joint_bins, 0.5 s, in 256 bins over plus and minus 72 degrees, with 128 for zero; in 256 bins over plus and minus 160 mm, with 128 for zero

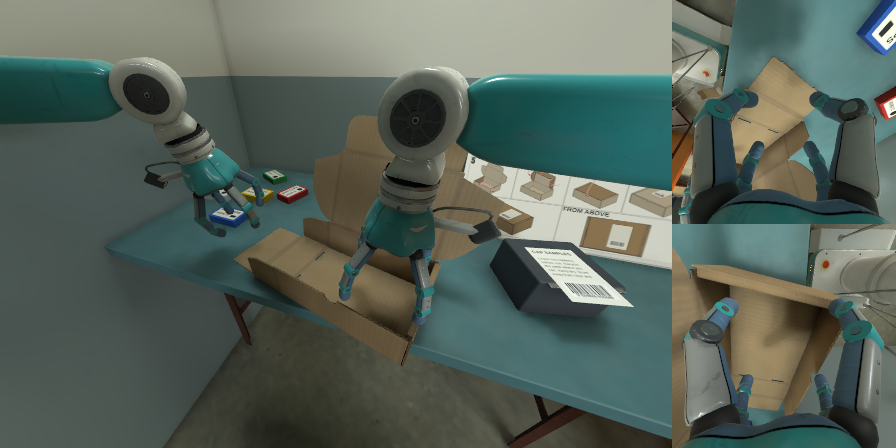R joints 66 9 -71 82 63 -88 -54, 392 41 873, 1 3 -100, -72 70 1, 120, tips 0 -67 123, 66 0 123, 0 67 123, -67 0 123. L joints 30 65 -40 113 65 -72 -62, 430 327 890, 23 -16 -96, 32 94 -8, 75, tips 0 44 123, 44 0 123, 0 -44 123, -44 0 123. Torso joints 506. Base. Head 21 35. Camera 159 31 1118, 77 29 -57, 35 -94 0

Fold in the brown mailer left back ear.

128 128 128 128 128 128 128 242 128 128 128 128 128 128 128 128 128 128 128 128 128 128 128 128 128 128 128 158 128 112 130 119 128 130 128 110 126 138 128 130 128 128 128 128 128 128
